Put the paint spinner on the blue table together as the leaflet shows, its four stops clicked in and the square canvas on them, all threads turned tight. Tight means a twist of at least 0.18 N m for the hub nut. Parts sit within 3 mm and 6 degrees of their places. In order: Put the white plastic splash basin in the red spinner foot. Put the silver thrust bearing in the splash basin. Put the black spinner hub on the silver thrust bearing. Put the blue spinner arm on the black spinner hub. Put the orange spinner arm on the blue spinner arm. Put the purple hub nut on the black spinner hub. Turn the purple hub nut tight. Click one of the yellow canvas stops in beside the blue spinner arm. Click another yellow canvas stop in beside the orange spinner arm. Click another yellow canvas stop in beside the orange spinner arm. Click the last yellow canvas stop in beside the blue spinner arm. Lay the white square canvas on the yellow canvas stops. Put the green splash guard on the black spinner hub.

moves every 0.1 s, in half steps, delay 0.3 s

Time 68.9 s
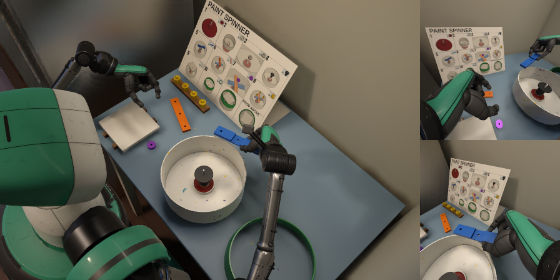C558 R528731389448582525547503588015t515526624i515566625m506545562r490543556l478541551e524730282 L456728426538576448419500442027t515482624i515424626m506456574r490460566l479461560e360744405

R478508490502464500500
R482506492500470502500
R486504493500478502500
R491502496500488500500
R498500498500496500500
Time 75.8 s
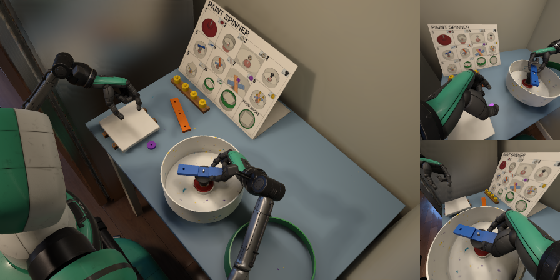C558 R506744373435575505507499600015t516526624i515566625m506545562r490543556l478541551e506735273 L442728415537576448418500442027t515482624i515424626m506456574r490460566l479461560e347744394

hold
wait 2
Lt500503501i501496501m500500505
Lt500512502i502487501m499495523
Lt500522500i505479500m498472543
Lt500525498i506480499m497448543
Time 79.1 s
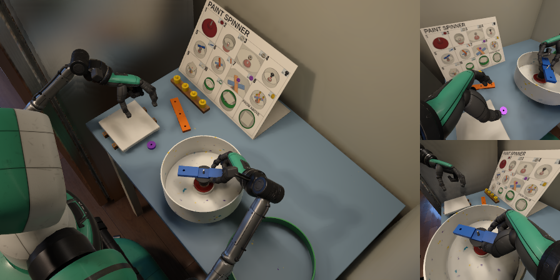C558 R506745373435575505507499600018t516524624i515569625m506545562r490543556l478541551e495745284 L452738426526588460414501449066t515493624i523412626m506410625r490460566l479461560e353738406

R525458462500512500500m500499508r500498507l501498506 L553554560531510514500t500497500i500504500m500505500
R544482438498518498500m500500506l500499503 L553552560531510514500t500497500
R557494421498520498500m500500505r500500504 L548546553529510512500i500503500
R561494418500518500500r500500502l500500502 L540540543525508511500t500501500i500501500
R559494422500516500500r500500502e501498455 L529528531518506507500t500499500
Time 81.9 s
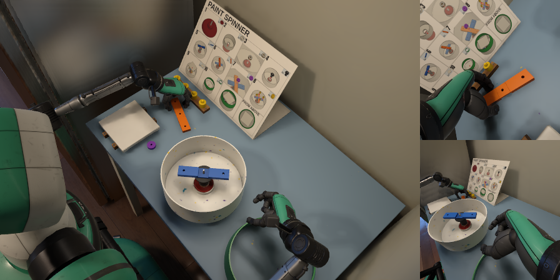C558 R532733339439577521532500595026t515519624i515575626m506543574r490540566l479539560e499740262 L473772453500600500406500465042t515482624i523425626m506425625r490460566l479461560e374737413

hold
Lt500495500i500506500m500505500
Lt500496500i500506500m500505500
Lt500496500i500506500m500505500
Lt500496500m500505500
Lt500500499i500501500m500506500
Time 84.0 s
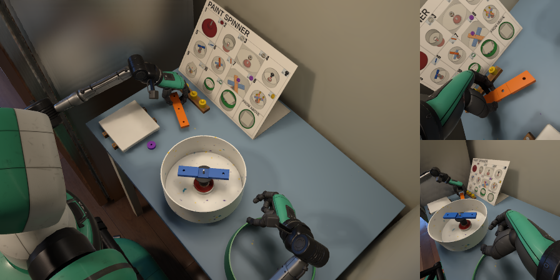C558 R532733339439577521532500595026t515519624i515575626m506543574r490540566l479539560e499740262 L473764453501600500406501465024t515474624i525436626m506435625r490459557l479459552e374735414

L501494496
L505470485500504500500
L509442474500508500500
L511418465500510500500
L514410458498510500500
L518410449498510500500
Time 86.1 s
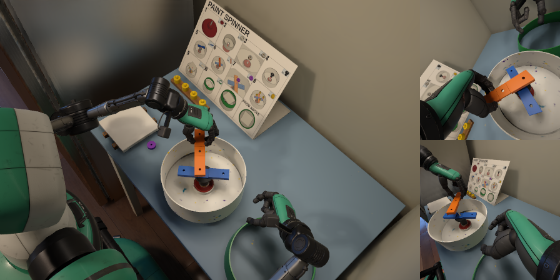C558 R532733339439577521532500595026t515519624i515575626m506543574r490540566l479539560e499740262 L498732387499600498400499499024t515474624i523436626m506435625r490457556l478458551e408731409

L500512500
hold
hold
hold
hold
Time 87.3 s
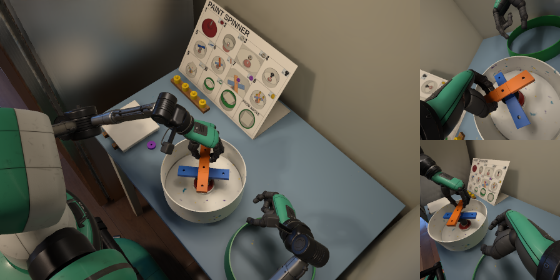C558 R532733339439577521532500595026t515519624i515575626m506543574r490540566l479539560e499740262 L500739381500600497400500508024t515474624i523436626m506435625r490457556l478458551e407734407

L500506500498500502500
L501510504492500510500
L501514506487500515500
L501514504488500513500
L499510504
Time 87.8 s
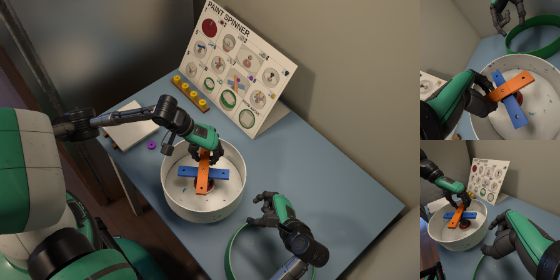C558 R532733339439577521532500595026t515519624i515575626m506543574r490540566l479539560e499740262 L500741382497600494400497508024t515474624i523436626m506436625r490457556l478458551e407734407

L498506502
L500502500
L504502497502500500500
L505500495502500498500
L503498495503500495500
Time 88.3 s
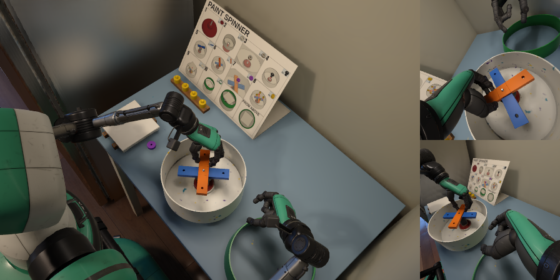C558 R532733339439577521532500595026t515519624i515575626m506543574r490540566l479539560e499740262 L499744382491599489401492508024t515474624i523436626m506436625r490457556l478458551e408734406

L499496496507500492500
L497498496510500490500
L496498499510500488500
hold
L496502501
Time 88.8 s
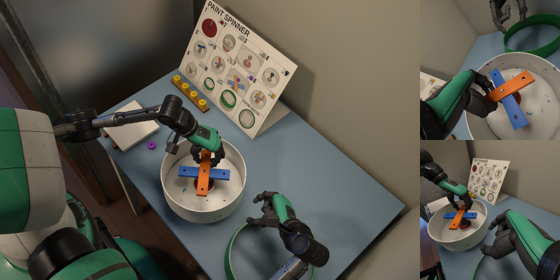C558 R532733339439577521532500595026t515519624i515575626m506543574r490540566l479539560e499740262 L500744381496600494400497508024t515474624i523436626m506435625r490457556l478458551e407735406

L498504500
L498504500
hold
hold
L500500500
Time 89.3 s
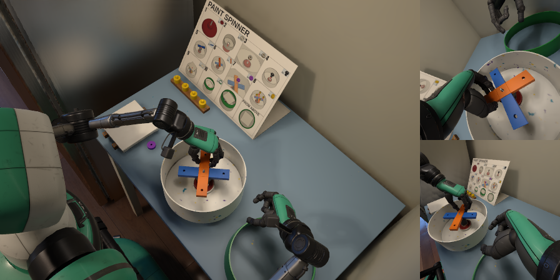C558 R532733339439577521532500595026t515519624i515575626m506543574r490540566l479539560e499740262 L500744381500600496400500508024t515474624i523436626m506435625r490457556l478458551e405736406

hold
Lt503472490i498515495m499511495
Lt501490498i500505499m500504499
L500500500500502500500t500501500i500499500m500499500
Lt500501500i500499500
L500498500500500500500t500501500i500498500m500498500
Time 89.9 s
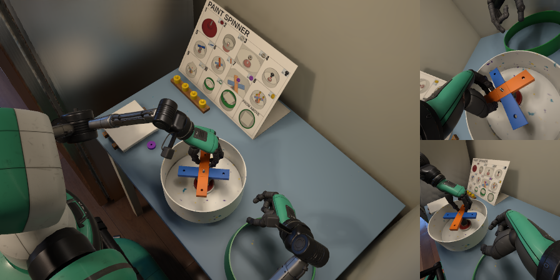C558 R532733339439577521532500595026t515519624i515575626m506543574r490540566l479539560e499740262 L500744381500600496400500508024t515475624i523435626m506435625r490457556l478458551e404736406

L500486500t500501500i500498500m500498500
L498470500500498500500t500504500i500494500m500494500r500501501l500501501
L491452506500496500500t500506500i500492500m500492500r500501502
L479446515502494500500t500504500m500494500r500502506l500501504
L452464533502486500500i500497499r500501504l501503505
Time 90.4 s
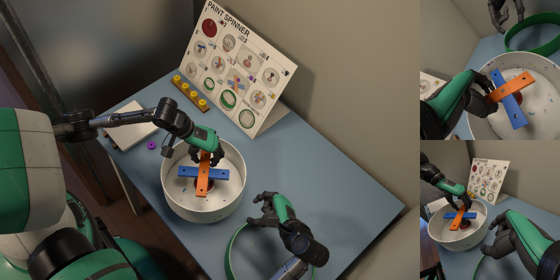C558 R532733339439577521532500595026t515519624i515575626m506543574r490540566l479539560e499740262 L500741381500600496400500508032t515478625i523431626m506431625r490457556l478458551e406735407

L428488548502478502500r500501507l501502505
L417504554500474502500t501499500l501501504
L415514554500472502500r500501503
L419528554502474502500r500500502l500500502
L425542550502476502500r500500501
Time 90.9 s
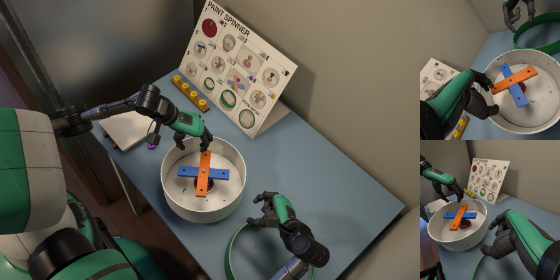C558 R532733339439577521532500595026t515519624i515575626m506543574r490540566l479539560e499740262 L486734391500600498400500493041t515482625i524425625m506425625r490459564l479461558e395734412

L430554547502478502500
L436564544500480502500e401510484
L441568541502482502500
L444566536502482502500
L452556533502484500500
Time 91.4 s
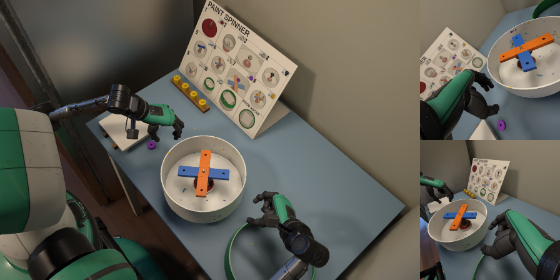C558 R532733339439577521532500595026t515519624i515575626m506543574r490540566l479539560e499740262 L466746404500600499404500471041t515481625i524425625m506425625r490460566l478461559e368737412

L461546527500488500500
L473532518500492502500
L484520511502494502500
L493508506
hold
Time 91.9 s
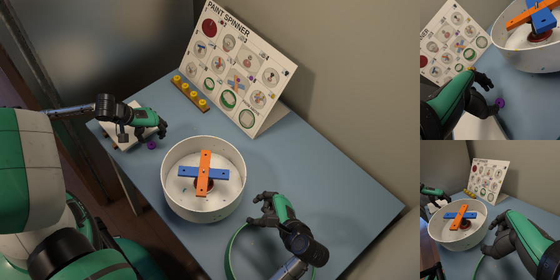C558 R532733339439577521532500595026t515519624i515575626m506543574r490540566l479539560e499740262 L454760412500600500409500459041t515481625i524425625m506425625r490460566l478461559e350735407

hold
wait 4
L500520498498498500500i500501500
L499540496
L499540496
L500530498
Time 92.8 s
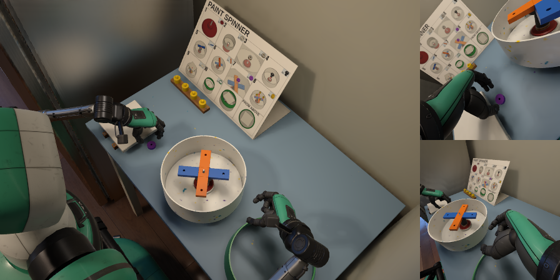C558 R532733339439577521532500595026t515519624i515575626m506543574r490540566l479539560e499740262 L453762413500600501409500458041t515481625i524425625m506425625r490460566l478461559e349735406

L500522500
L500516500
L500510500
hold
hold
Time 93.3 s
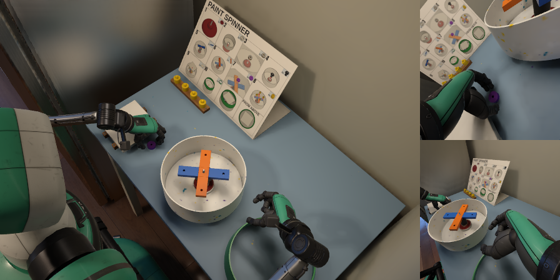C558 R532733339439577521532500595026t515519624i515575626m506543574r490540566l479539560e499740262 L453771412500600500410500457040t515481625i524426625m506425625r490460566l478461559e347737404

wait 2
Lt500497500i500502500m500503500
Lt500495500i500504500m500505500
Lt500495500m500505500
Lt500495500i500504500m500505500
Lt500495500i500504500m500505500
Lt500495500i500504500m500505500
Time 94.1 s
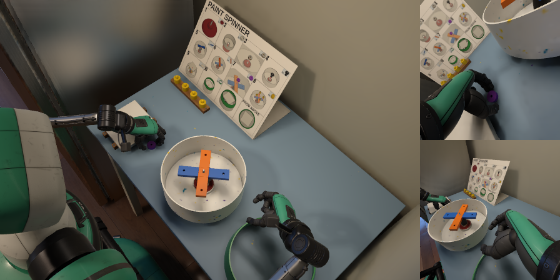C558 R532733339439577521532500595026t515519624i515575626m506543574r490540566l479539560e499740262 L453771412500600500410500457034t515478625i524429625m506429625r490460566l478461559e347737404

Lt500495500i500504500m500505500
Lt499500500i500504501m500500499
Lt500495499i500501500m500502499
Lt501488497i499503499m500505498r500500498l501499498
Lt502482494i499506497m500508497r500500497
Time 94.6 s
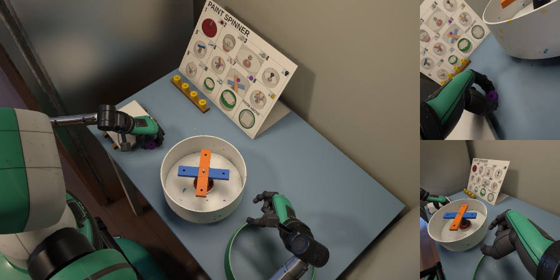C558 R532733339439577521532500595026t515519624i515575626m506543574r490540566l479539560e499740262 L453771412500600500410500457024t515473625i524434625m506434626r490460566l478461559e347737404

L500498500t501487496i499505498m500507498r500500497l501499497
L500490500t501487496i499507498m500508497r500500497
L500480498r500500497l500500498
L500472498i499508498r500500497l500500498
L500468500t501486496r500500497l500500498
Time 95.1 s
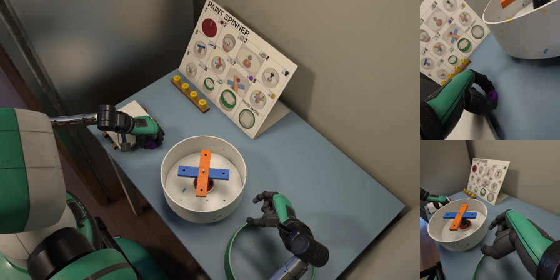C558 R532733339439577521532500595026t515519624i515575626m506543574r490540566l479539560e499740262 L453771412500600500410500457022t516471624i524433625m506434625r490460563l479460557e347737404

L500472502l500499498
L500480500t501485496r500499497l500499498
L498488500m499508497l500499498
Li499508498m499509497l500499498
Lt501484495r499499499
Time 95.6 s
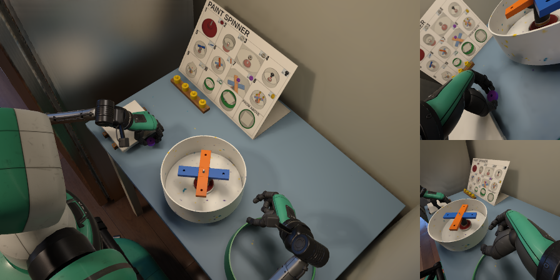C558 R532733339439577521532500595026t515519624i515575626m506543574r490540566l479539560e499740262 L453764412500600500410500457021t515471624i524434625m507435625r490460559l479459553e348735406

hold
R497500505500498500500t499499500i500501500 L504496497r500499499
R485504526499494496500 L518476486500498500500
R472508553498488490500t500499500 L531454473500494500500
R464512573497484486500 L543438462500492500500
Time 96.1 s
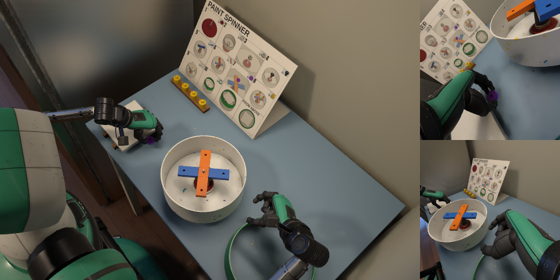C558 R532733339439577521532500595026t515519624i515575626m506543574r490540566l479539560e499740262 L453763412500600500410500457021t515471624i524434625m506435625r490458557l478458551e349735406

R458512584497482484500 L550428457500492500500t501483495i499509498r499499499
R457512587497482484500 L552422455500492500500t501482495m500509497
R456512585497482486500 L552424455500492500500
R462510571500486488500 L555430450500492498500i499510497
R469508557500488490500 L560438445500490498500
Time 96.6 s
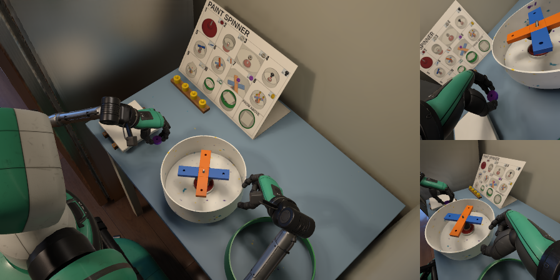C558 R524736356445583511519500598027t515518624i515576626m506543574r490540566l479539560e502740273 L463749404500600500412500452021t515471624i524434625m506435625r490457556l478458551e372741409

R479506537500492492500 L567456441502488500500
R488502523501496496500 L574474436502488500500
L576492433502488498500
R498500502 L572504436502490498500e574480472
L562510444500490498500e557468490
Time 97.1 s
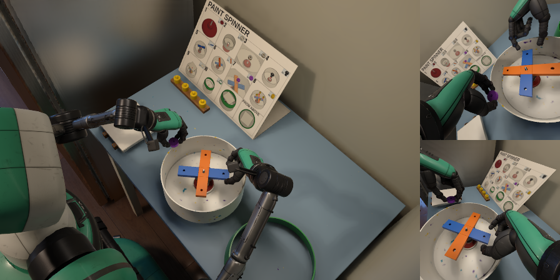C558 R516739371453588503507500600027t515518624i515576626m506543574r490540566l479539560e502738283 L480733389501600501418501443021t515471624i524434625m506436625r490457556l478458551e403738406

L548510455500492498500e543462501
L533508471500494498500e527470505
L519504484t503481494i498509497e517482503
L509502492e506492501
L502500498500500498500e500498502
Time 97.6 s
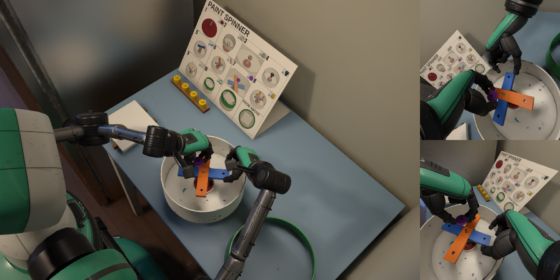C558 R515739372453588504507500600027t515518624i515576626m506543574r490540566l479539560e502738283 L497734375501600502423502436021t515471624i524434625m506436625r490457556l478458551e419730402

L500500500
hold
hold
hold
hold
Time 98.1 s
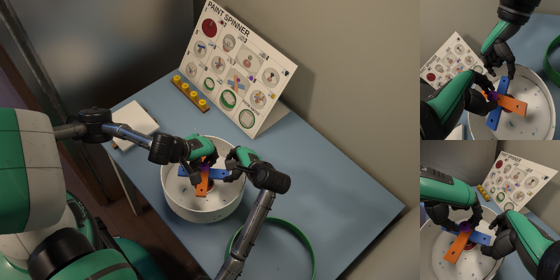C558 R515739372453588504507499600027t515518624i515576626m506543574r490540566l479539560e502738283 L498735373502600502424503435021t516471624i524434625m506436625r490457556l478458551e419729402

R494512501 L500508500501500504500
R490524502498498498500 L500516500501500506500e501492506
R490526500 L500516500e500486510
R494522499500500500500 L500508500500500502500e499486513
R498518500 L500506500t501482494e498488511
R500514500 L500506500e498490511
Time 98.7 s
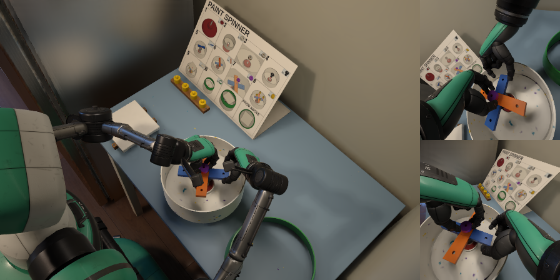C558 R514743372453588503506501600027t515518624i515576626m506543574r490540566l479539560e501740283 L498738373500600502424501435021t516471624i524434625m506436625r490457556l478458551e419727404

L500508500e498490511
L498508500e498492509
L498504500e497494505
L500502500
hold
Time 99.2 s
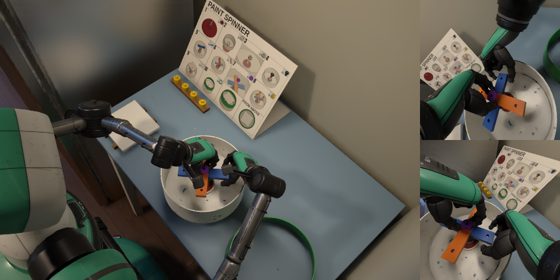C558 R514746372453588503507500600027t515518624i515576626m506543574r490540566l479539560e500741282 L498740373499600502424501435021t516471624i524434625m506436625r490457556l478458551e419725406

hold
R500500500
hold
Rt500503500i500497500 Lt501481494i498510497
Rt500505500i500494500 Lt501480494
Rt500505500 L498500498
Rt500505500i500494500 L498500498500502500500
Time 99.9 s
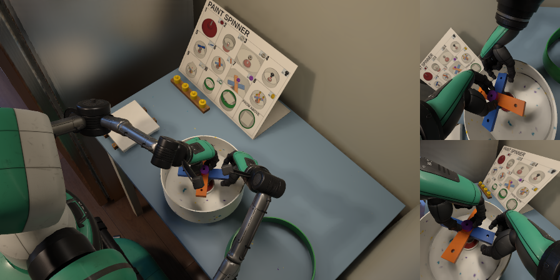C558 R514746372453588503507500600027t515518624i515576626m506543574r490540566l479539560e500741282 L498740373499600502424501436021t516471624i524434625m506436625r490457556l478458551e419724406

R500500500t500504500i500494500 L500500500500508500500
Rt500504500i500494500 L500500500498542500500
R500502500t500505500i501494500 L498500500498580502500
R498504500t500505499i501495499l500500499 L498500502498598502500
R498506500t501512497i502488496m500500498r500500497l500501498 L498500502498602502500
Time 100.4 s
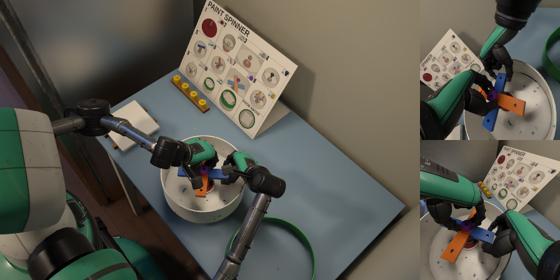C558 R514746372453588503507500600016t515524625i515568626m507543574r490540566l479539560e500741281 L498740373499600502420501441021t515471624i523434625m506436625r490457556l478458551e416724408

R500506500t502520494i503481493m500500497l501500497 L498500502498602500500
R500506500t502520494m500500497r500500497l501501497 L500500500498602500500
Rt501521494i502480494m500500497r500500497 L500500502498602502500
Ri502480494m500500497r500500497l501500498 L500500502498602502500
Rm500500497r500500497l500500498 L502500502496600503500
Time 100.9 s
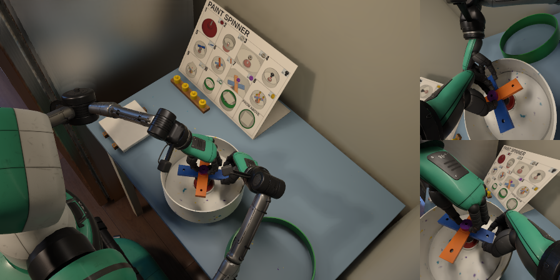C558 R514747372453588503507500600014t516526624i516565625m507543572r490540564l479539557e499741281 L498740373499600503404498526021t516471624i523434625m506436625r490457556l478458551e406722416

Rm500500497r500500497l500500498 L502500502496602503500
L500500500498602502500
Rm500500497r500501497l500501498 L500500498498602502500e571454469
L502500498498602502500t500481494i499511497e572426471
L502500500500600502500e571406467
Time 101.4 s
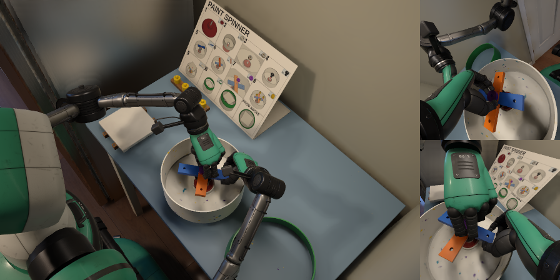C558 R514747372453588503507500600013t516526624i515565626m507544567r490540559l479540554e499741281 L499740373499600502465498594021t516471624i523434625m506436625r490457556l478458551e419716412

Rm500501498r499501499l500501499 L500502500500600502500e568406453
L500502500500600502500e566420435
L500500500500598502500e556440427
Rr500501499 L500502498500592500500e545448433
L500502500500560500500
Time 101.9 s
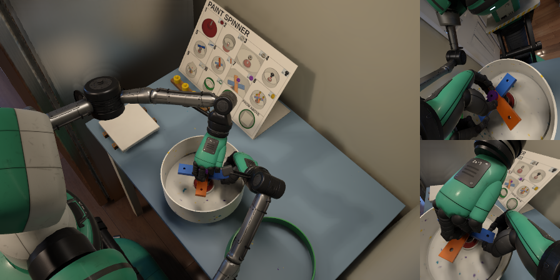C558 R514747372453588503507500600014t516526624i515565626m507544564r490542557l478541552e499741281 L499740373499600502555499583021t516471624i523434625m506436625r490457556l478458551e437694400

L500500500500524500500e510484481
hold
hold
hold
L500502500502500500500
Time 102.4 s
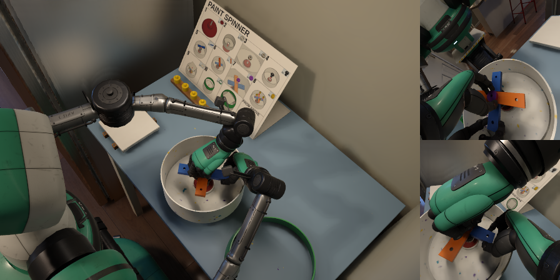C558 R514747372453588503507500600014t516526624i515565626m507545563r490542556l478542551e499741281 L499740373499600501590500543021t516471624i523434625m506436625r490457556l478458551e443686391

hold
hold
L498498500t499484496i499509498m500507498
L498496500500492500500t500494498i500503499m500503499
L498496500500456500500t501500500i500499500m500499500
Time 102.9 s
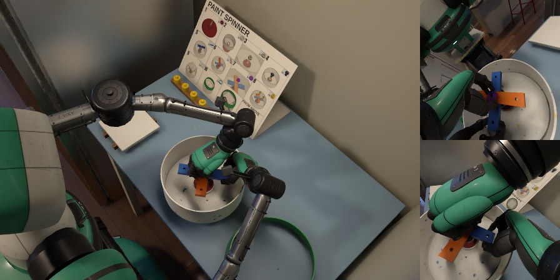C558 R514747372453588503507500600014t516526624i515565626m507545563r490542556l478542551e499741281 L499740373499600502590500543021t515471624i523434625m506436625r490457556l478458551e443686391

L498498500500420498500t501500500i500498500
L498498502500402498500t501501500i500497500m500498500e443502581
L496496501500398498500t501501500i500497500m500497500
L498498500500398498500t501505499i500495500m500494499r500501501l500500501e425496581
L500498500499398496500t500506500i500494501m500493500r500502504l501502503
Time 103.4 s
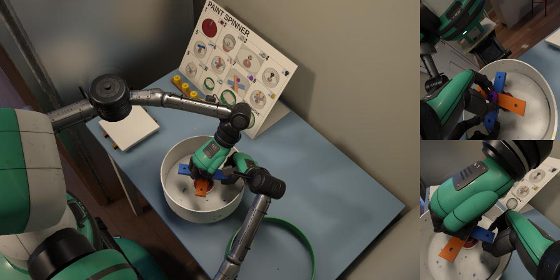C558 R514747372453588503507500600014t516526624i515565626m507545563r490542556l478542551e499741281 L499740373499600503567499574025t514474625i523433625m506435625r490457556l478458551e436687402

L500498498499398496500i500496500m500495500l500501503e416484567
L498498498499398496500t500502500i500499500r500501506l501502505
L498498500499398496500r500501505l500501503e427460542
L500496500499400494500m501500500r500500504
L500496498499410494500r500500502l500500502e457426509
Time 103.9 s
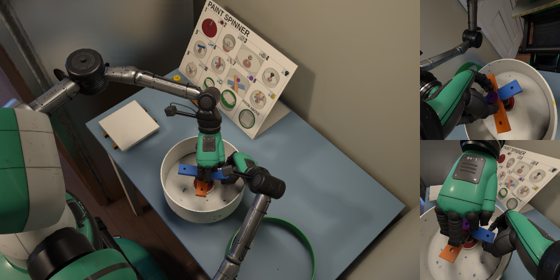C558 R514747372453588503507500600014t515526624i515565626m507545563r490542556l478542551e499741281 L498740373498600503479496598038t515480625i523427625m506427625r490459559l478460554e416684420

L499498496497420496500r500500502
L500498498499426496500
L498500498500430498500l501500501
L498500498500432498500r500500501l501500501e508466482
L500500500502426498500e516512497
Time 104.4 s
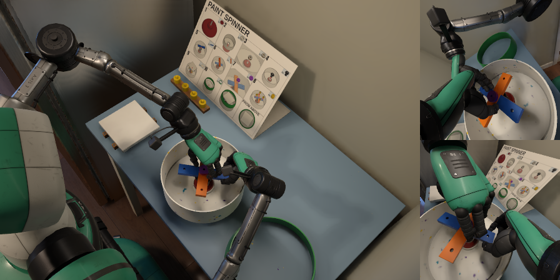C558 R514747372453588503507500600014t515526624i515565626m507545563r490542556l478542551e499741281 L498740373499600502413498549038t515480624i523427625m507427625r490460565l478461558e407666421

L502500502502412498500l500500501
L502500502500402498500
L502500500502398498500
L502500500502414500500e560492455
L502500500502452500500
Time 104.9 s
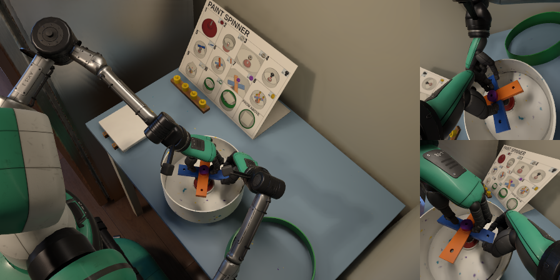C558 R514747373453588503507500600014t515526624i515565626m507545563r490542556l478542551e499741281 L498740373499600502402499479038t515480624i523427625m507427625r490460566l479461559e412663417

L500498500
hold
hold
hold
hold
